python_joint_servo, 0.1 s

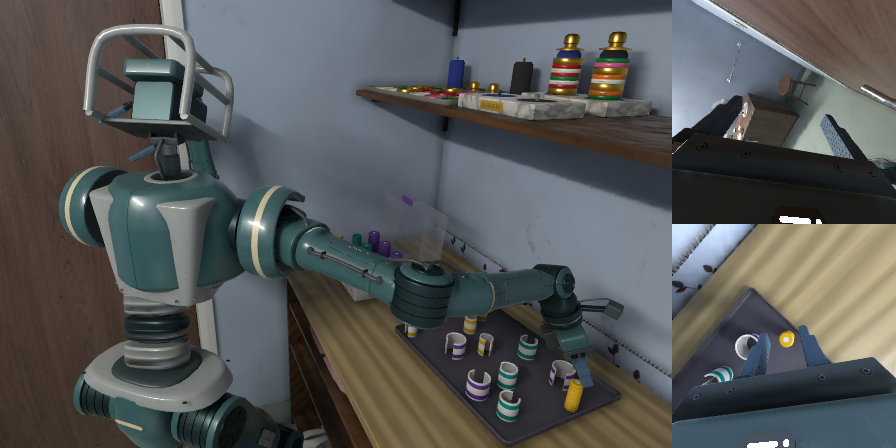R joints 94 117 -102 75 -108 63 47, 150 -813 96, 5 -43 -90, -99 -13 0, 41. L joints 67 -16 0 115 44 110 107, 243 330 451, -49 75 -44, 45 -22 -87, 110. Torso joints 347. Base. Camera -659 -573 667, 88 30 -36, 32 -95 1
right.servo_j([1.636, 2.036, -1.783, 1.317, -1.889, 1.095, 0.829])
right.gripper.move(0.041)
left.servo_j([1.170, -0.272, -0.008, 2.010, 0.760, 1.924, 1.876])
left.gripper.move(0.110)
torso.move(0.347)
base.move(0.000, 0.000, 0.000)

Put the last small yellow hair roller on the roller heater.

right.servo_j([1.661, 2.026, -1.856, 1.302, -1.891, 1.046, 0.844])
left.servo_j([1.174, -0.272, -0.007, 2.007, 0.759, 1.923, 1.875])
torso.move(0.346)
